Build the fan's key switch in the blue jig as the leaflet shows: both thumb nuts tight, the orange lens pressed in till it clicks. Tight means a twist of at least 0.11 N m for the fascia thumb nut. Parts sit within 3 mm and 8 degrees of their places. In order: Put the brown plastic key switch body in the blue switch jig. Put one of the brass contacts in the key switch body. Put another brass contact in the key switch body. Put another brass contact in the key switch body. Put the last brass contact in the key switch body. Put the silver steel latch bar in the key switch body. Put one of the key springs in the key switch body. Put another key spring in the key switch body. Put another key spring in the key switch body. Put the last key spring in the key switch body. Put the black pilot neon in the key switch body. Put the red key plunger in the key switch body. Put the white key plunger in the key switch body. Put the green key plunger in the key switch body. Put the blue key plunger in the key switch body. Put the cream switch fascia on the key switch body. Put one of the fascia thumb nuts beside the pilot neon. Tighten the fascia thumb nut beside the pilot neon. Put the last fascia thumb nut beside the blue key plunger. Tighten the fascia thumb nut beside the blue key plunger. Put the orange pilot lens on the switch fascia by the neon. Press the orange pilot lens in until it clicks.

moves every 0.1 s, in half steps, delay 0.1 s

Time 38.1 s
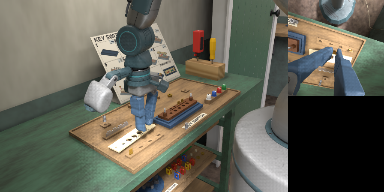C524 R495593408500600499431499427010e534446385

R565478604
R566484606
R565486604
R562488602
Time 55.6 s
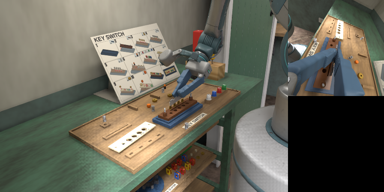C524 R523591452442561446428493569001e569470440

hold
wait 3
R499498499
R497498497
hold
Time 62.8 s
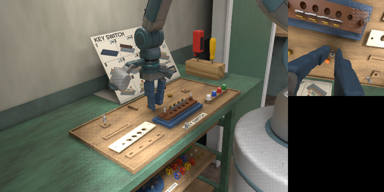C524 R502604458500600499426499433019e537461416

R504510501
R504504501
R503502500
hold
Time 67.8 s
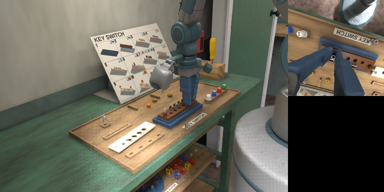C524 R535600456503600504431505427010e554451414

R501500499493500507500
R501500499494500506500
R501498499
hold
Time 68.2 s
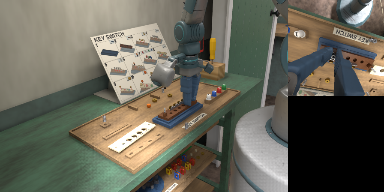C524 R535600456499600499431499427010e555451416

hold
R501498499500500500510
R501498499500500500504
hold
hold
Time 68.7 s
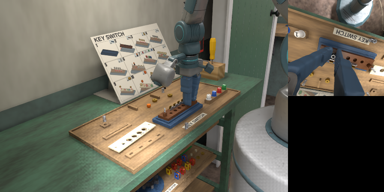C524 R535600456499600499431499427013e555452416

R501492499
R500482497
R497466500
R497450506
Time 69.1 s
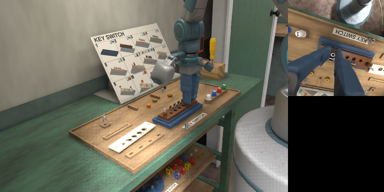C524 R534598455499600499431499427014e556451415

R488452528500502500500
R475470563500504500500
R462494593499504499500
R456510607499506499500
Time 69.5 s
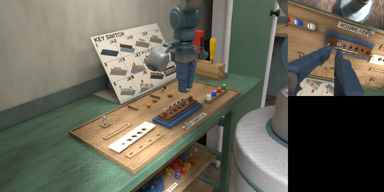C524 R530590465499600499430499428014e557449413

R456516607500506500500
R459518601501506501500
R463518591
R468518579503504500500
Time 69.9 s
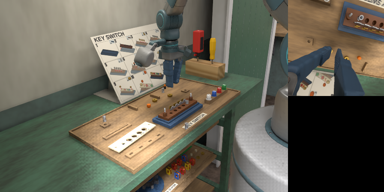C524 R521594487500600498427498431014e551461426

R473518565503504500500
R479518548
R487518532
R494514517501502501500
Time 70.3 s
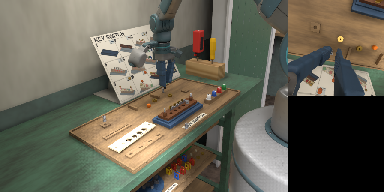C524 R516598500500600498426499433014e548472434

R499510504
R500502500
hold
hold
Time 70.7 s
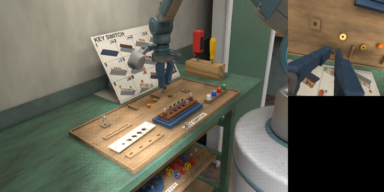C524 R515600502500600499425499434014e547475436

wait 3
R501506499503500500504
R500516497
R500520497
R501520499
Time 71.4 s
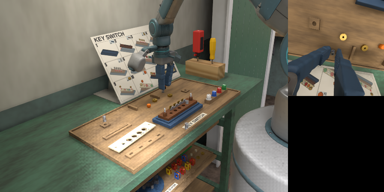C524 R515603502500600500425500434018e547475436

R503516500
R503510500
R503506500
hold
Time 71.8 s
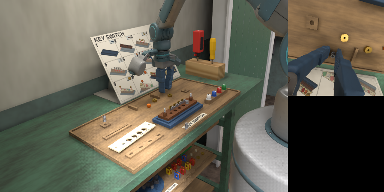C524 R515606502500600500425500434018e546478438

R501500499
hold
hold
R500498497500500500489
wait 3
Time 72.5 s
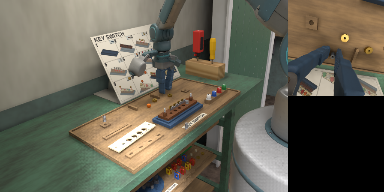C524 R515607502500600500425500434018e546478438

hold
hold
R503490497500500500497
R503480494500498500497
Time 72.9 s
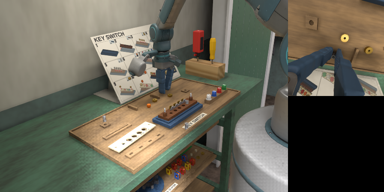C524 R515607502500600500425500434010e546478438

R507472476500498500497
R515470449500498500500
R524470418500496500500
R533468396500496500500
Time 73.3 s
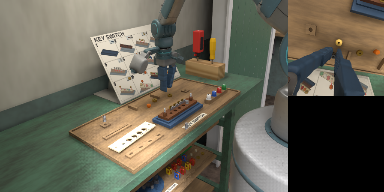C524 R517602495500600500426500432010e547472434

R536468382499494499500
R538468378499494499500
R535472383499494499500
R533476396497496500500
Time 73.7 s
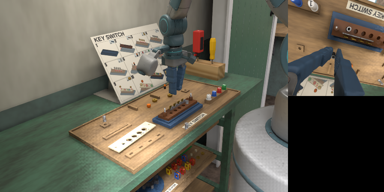C524 R525595470500600501429501429010e551456421

R528488414497496500500
R522500431
R515510452499498499500
R508514473
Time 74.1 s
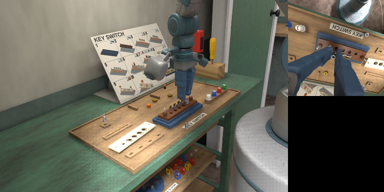C524 R530594453500600501431500427010e555448411

R503512489
hold
hold
hold
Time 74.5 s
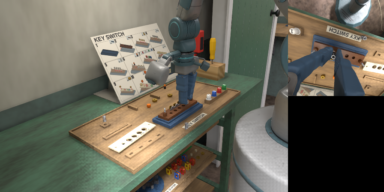C524 R530596451500600500431500427010e554449411

hold
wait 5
R503504500503500497500
R503510503506500494500
R501512501507500493500
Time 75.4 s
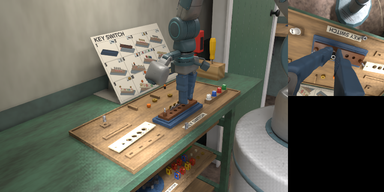C524 R531597451501600501431501427010e553449411

R500510500
R500508497
hold
R500502497
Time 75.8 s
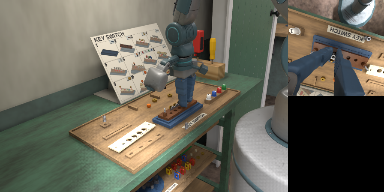C524 R530600452504600504432506427010e551450412

R500500497497500503500
R503500497494500506500
R503500500491500508500
hold
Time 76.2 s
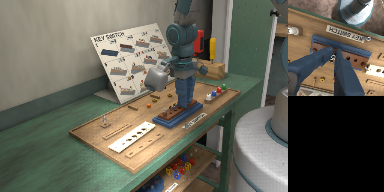C524 R530600451502600502431503427010e551451413

hold
hold
R500498497500500500510
R500498497500500500504
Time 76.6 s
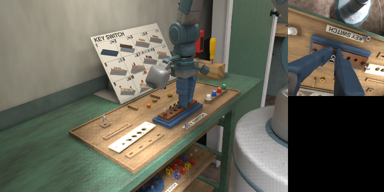C524 R530600452500600499431499427010e552451414

hold
hold
R501498499
R501490496
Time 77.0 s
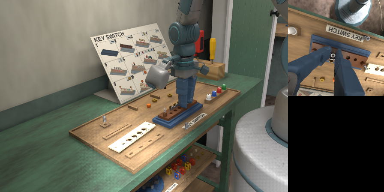C524 R530600452500600499431499427014e552451414

R500478494
R499464490500510500500
R498458480500524500500
R495472463500548500500
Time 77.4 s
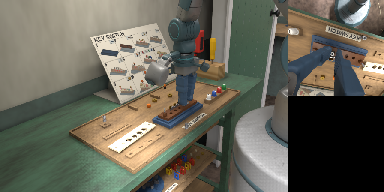C524 R530596451500600499429499429014e554449411

R494492448500568500500
R493508440500578500500
R493514438500582500500
R493518438499580501500
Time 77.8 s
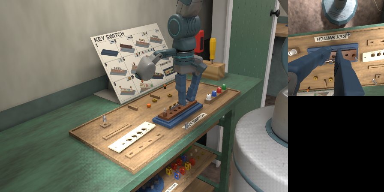C524 R528594441500600500406500467014e553445404

R494518442499576501500
R494516450500566500500
R495514460500554500500
R499514473500536500500
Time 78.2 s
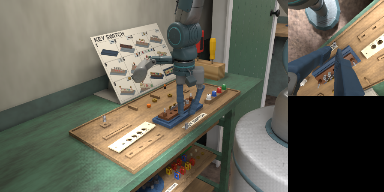C524 R527598429500600499402500522014e549445402

R502510484501518501500
R502504493501506501500
R500500497499502501500
hold
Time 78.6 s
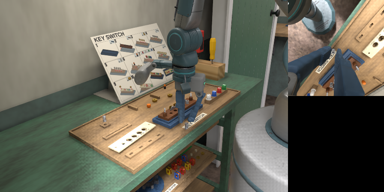C524 R526600425499600500408499539014e547446401

R501498499500500500500
hold
hold
hold
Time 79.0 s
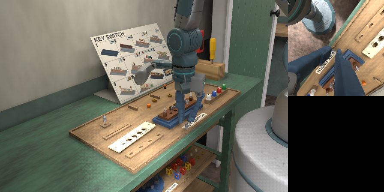C524 R526601425499600500408500539014e547446402

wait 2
R501506499500500500504
R501516499
R500520500
R500518500
